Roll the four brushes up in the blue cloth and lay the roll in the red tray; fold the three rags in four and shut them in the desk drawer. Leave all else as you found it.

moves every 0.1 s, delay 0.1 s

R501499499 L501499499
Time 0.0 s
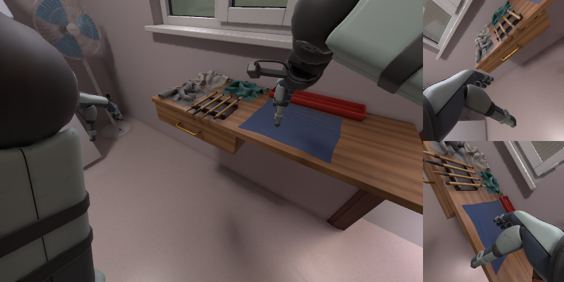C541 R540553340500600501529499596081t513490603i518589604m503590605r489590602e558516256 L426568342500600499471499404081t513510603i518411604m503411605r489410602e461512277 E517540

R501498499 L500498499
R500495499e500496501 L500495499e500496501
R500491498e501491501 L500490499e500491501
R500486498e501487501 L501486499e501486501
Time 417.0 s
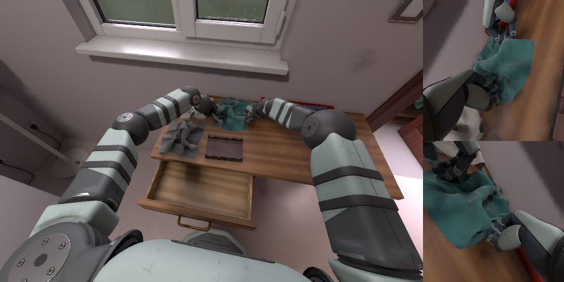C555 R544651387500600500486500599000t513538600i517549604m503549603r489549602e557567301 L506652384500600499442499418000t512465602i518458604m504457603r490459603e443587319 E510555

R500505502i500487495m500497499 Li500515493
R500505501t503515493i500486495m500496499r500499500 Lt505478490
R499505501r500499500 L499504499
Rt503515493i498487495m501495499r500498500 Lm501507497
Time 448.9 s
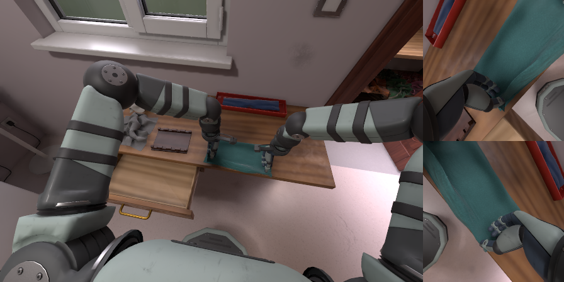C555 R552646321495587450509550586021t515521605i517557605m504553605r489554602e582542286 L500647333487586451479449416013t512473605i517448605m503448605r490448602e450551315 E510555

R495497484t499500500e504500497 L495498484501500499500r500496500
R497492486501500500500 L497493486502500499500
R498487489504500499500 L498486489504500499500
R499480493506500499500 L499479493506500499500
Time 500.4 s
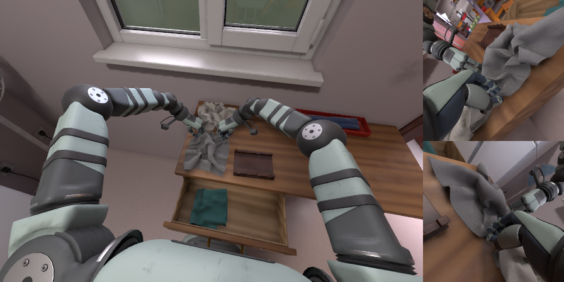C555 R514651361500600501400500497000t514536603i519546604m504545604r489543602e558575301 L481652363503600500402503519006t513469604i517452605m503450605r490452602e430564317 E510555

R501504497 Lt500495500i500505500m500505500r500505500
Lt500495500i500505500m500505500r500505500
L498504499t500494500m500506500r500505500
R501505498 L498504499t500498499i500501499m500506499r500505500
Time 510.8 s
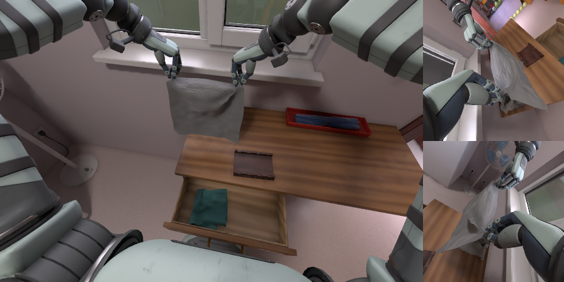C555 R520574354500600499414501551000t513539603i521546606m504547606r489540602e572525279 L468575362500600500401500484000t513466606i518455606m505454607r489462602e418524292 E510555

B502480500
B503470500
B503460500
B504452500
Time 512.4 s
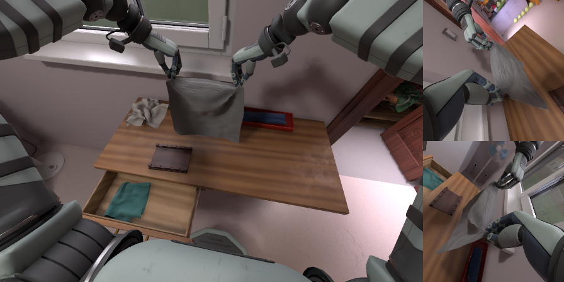C555 R519574354500600499414500551000t513539603i521546606m504547606r489540602e569525279 L467574362499600500401499484000t513466606i518455606m505454607r489462602e415524292 E510555

B502472500
B502482500
hold
hold
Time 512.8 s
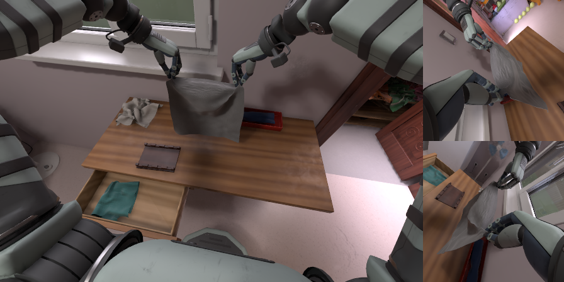C555 R519574354500600499414500551000t513539603i521546606m504547606r489540602e571525279 L467574362499600500401499484000t513466606i518455606m505454607r489462602e417524292 E510555

hold
hold
hold
hold
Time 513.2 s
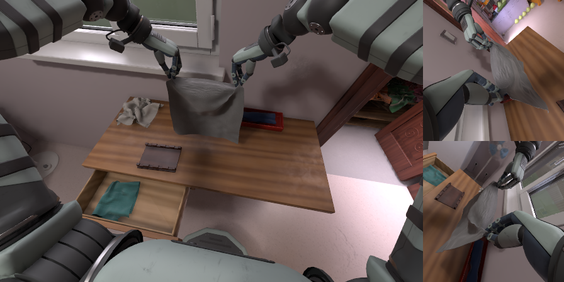C556 R520574354501600499414501550000t513539603i521546606m504547606r489540602e573525279 L468575362500600500401500484000t513466606i518455606m505454607r489462602e419524292 E510555

hold
hold
hold
hold
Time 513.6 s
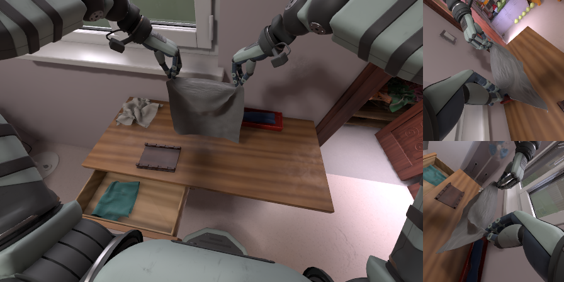C555 R520574354500600499414501551000t513539603i521546606m504547606r489540602e572525279 L468575362500600500401500484000t513466606i518455606m505454607r489462602e418524292 E510555

E499500
E487500
E469500
E457500
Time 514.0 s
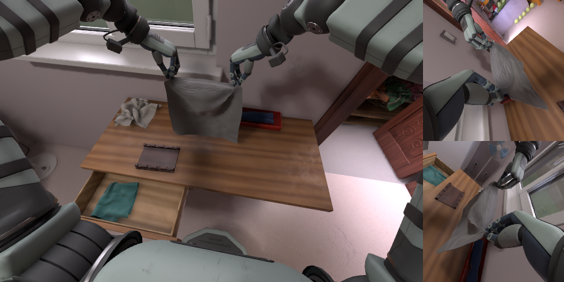C555 R517574354500600499412501548000t513539603i521546606m504547606r489540602e571525280 L464575361500600500402500481000t513466606i518455606m505454607r489462602e417524290 E509555

E463500
hold
hold
hold
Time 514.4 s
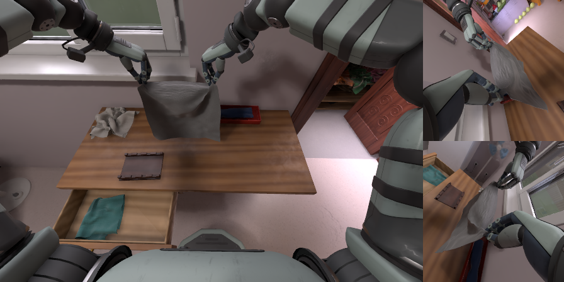C555 R500574356500600499407501536000t513539603i521546606m504547606r489540602e564525290 L447575356500600500405500468000t513466606i518455606m505454607r489462602e410524278 E501555

hold
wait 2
R510500510 L511500510
R520501521 L520501521
R524504526 L525504525
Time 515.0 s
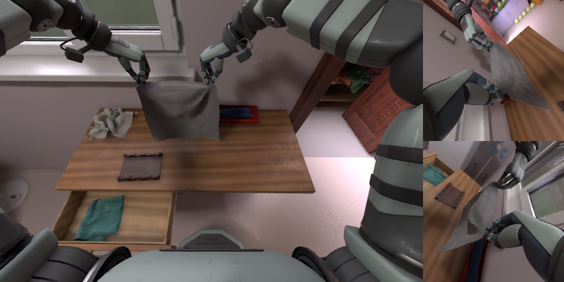C555 R500574358501600499406501535000t513539603i521546606m504547606r489540602e563526292 L447574357500600500406500467000t513466606i518455606m505454607r489462602e411525279 E500555

R524506524 L525505524
R523506521 L523505521
R522506518501500500500 L522505519
R522507517 L522507517
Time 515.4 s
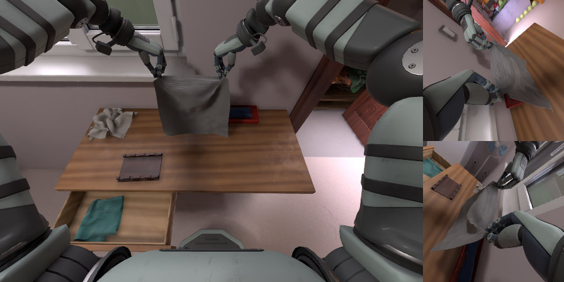C556 R508576367500600499406501535000t513539603i521546606m504547606r489540602e561531295 L456577366499600499406499467000t513466606i518455606m505454607r489462602e420529288 E500555

R522509517 L522509517
R522512516 L522512516
R521514514 L522514515
R521517512 L522517512
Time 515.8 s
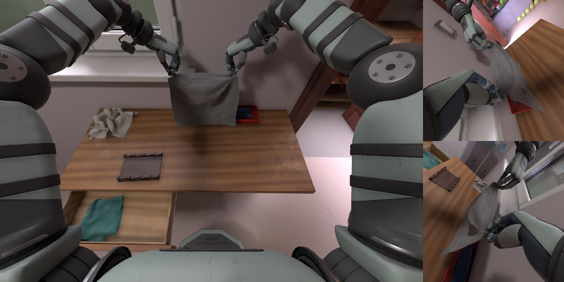C555 R517579375500600500406500535000t513539603i521546606m504547606r489540602e560537299 L465580374500600500406499467000t513466606i518455606m505454607r489462602e430535297 E500555

R520519510 L520518509
R513513505 L512512505
hold
hold
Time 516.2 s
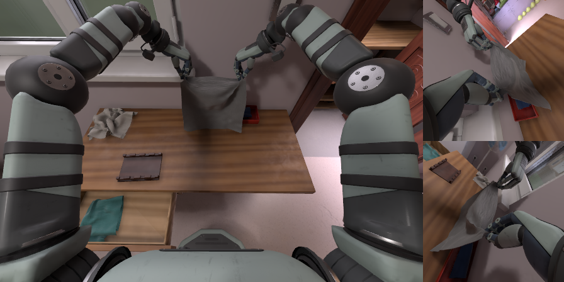C556 R526587381500600499406500535000t513539603i521546606m504547606r489540602e561543302 L474588380499600499406499467000t513466606i518455606m505454607r489462602e436542301 E500555

hold
hold
R500500498
L499501498
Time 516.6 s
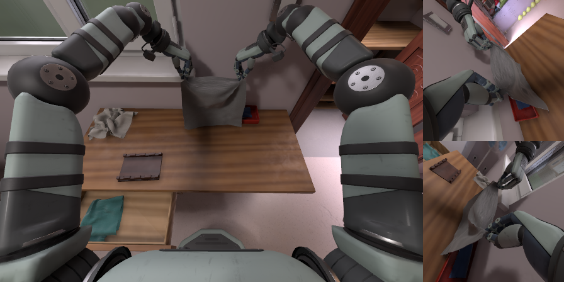C556 R526587381500600500406500535000t513539603i521546606m504547606r489540602e561543302 L474588380500600500406500467000t513466606i518455606m505454607r489462602e436542302 E500555

R499500497
hold
hold
hold
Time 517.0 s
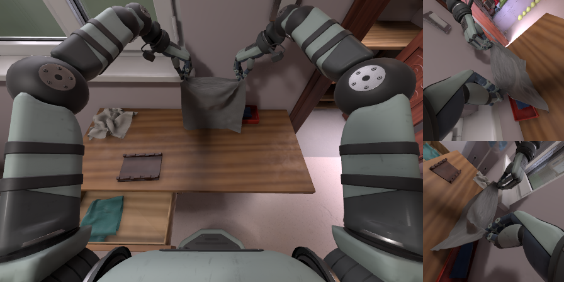C556 R525587381500600500406500535000t513539603i521546606m504547606r489540602e561543302 L473588380500600500406500467000t513466606i518455606m505454607r489462602e436542302 E500555

hold
hold
hold
hold
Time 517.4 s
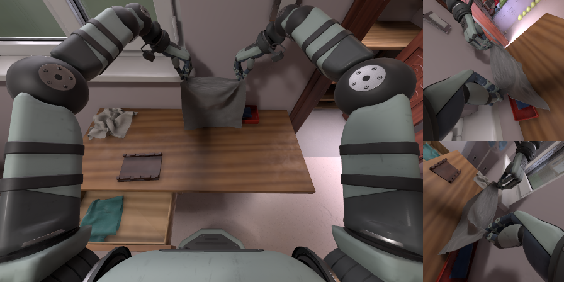C556 R526587381500600500406500535000t513539603i521546606m504547606r489540602e561543302 L473588380500600500406500467000t513466606i518455606m505454607r489462602e436542302 E500555

hold
hold
hold
hold
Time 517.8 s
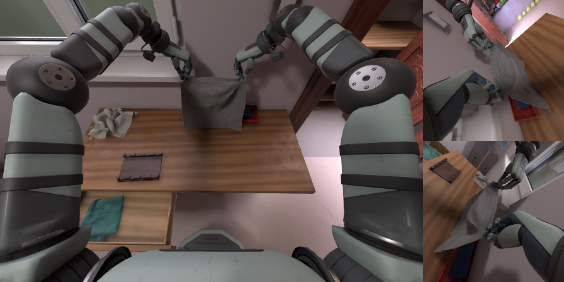C556 R526587381500600500406500535000t513539603i521546606m504547606r489540602e561543302 L473588380500600500406500467000t513466606i518455606m505454607r489462602e436542302 E500555

hold
hold
hold
hold
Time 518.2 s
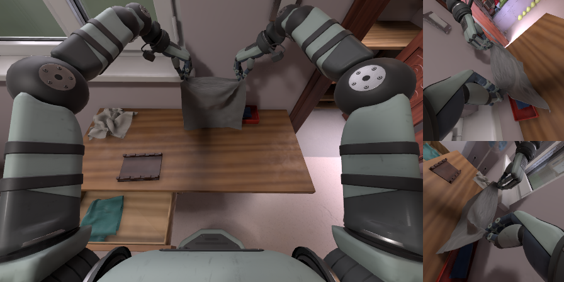C556 R526587381500600500406500535000t513539603i521546606m504547606r489540602e561543302 L473588380500600500406500467000t513466606i518455606m505454607r489462602e436542302 E500555

hold
hold
hold
hold
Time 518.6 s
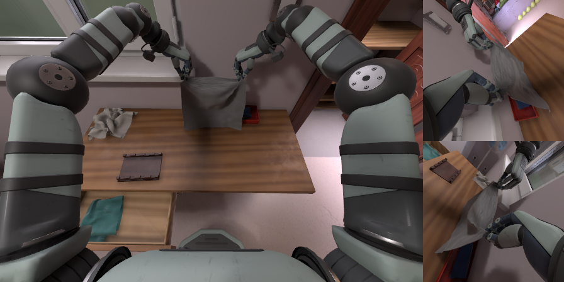C556 R526587381500600500406500535000t513539603i521546606m504547606r489540602e561543302 L473588380500600500406500467000t513466606i518455606m505454607r489462602e436542302 E500555

hold
hold
R501502488 L499502488
R501505478 L499504478
R501504472 L499504473
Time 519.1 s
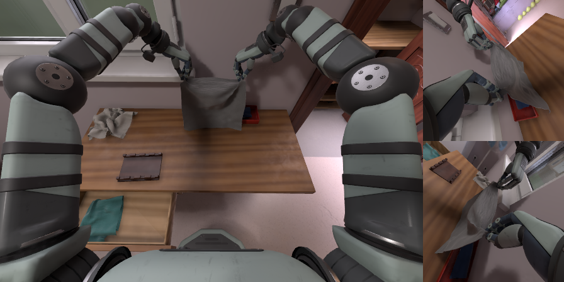C556 R526588379500600499406501535000t513539603i521546606m504547606r489540602e563541301 L473589378499600500406499467000t513466606i518455606m505454607r489462602e434540300 E500555

R500505472 L499505472
R500506474 L499507474
R500508476 L499508476
R500508476e518498491 L499508476
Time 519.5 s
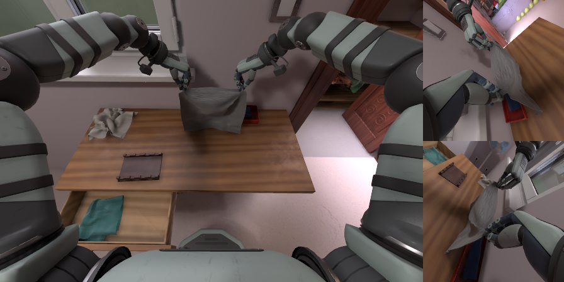C555 R526590370500600500406500535000t513539603i521546606m504547606r489540602e573535295 L473591369499600500406500467000t513466606i518455606m505454607r489462602e425533294 E500555

R500507475 L500507475e484497491
R500507474 L500507475
R499507475 L499508475
R499508475 L499509475
